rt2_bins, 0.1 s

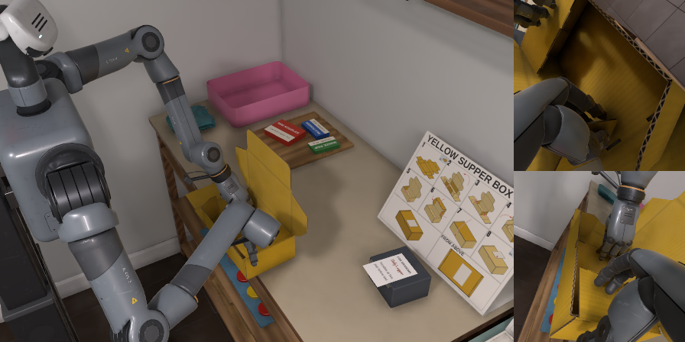R 437 -138 90, 2 9 -100, 31 95 9, 65, tips 17 6 124, 27 87 124, 6 88 124, -16 88 121. L 503 86 35, 31 33 -89, -18 94 29, 8, tips 19 -45 120, 27 -82 129, 6 -56 126, -13 -50 120. Base. Camera 38 -1065 1123, 34 72 -61, 88 -46 -6

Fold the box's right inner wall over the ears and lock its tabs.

0 128 128 128 129 127 129 76 128 128 128 128 128 128 128 128 128 128 128 128 128 128 128 128 128 128 255 128 128 128 128 128 128 128 128 128 128 128 128 128 128 128
